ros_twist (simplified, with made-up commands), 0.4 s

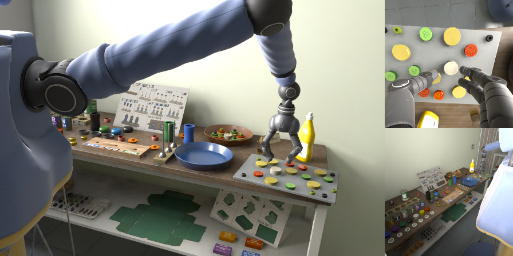R 407 -902 82, 0 0 -100, 34 94 0, 46, tips 0 -36 176, 15 33 178, -15 33 178. Base. Camera -792 -680 577, 94 10 -32, 12 -99 5

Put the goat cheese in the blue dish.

twist: {linear: {x: -0.004, y: 0.012, z: -0.088}, angular: {x: 0.00, y: 0.00, z: 0.00}}
gripper: {position: 0.046}
thumb: {thumb_x: 0.000, thumb_y: 0.000, thumb_z: 0.000}
index: {index_x: 0.000, index_y: 0.000, index_z: 0.000}
middle: {middle_x: 0.000, middle_y: 0.000, middle_z: 0.000}
cmd_vel: {linear: {x: 0.000, y: 0.000}, angular: {z: 0.000}}
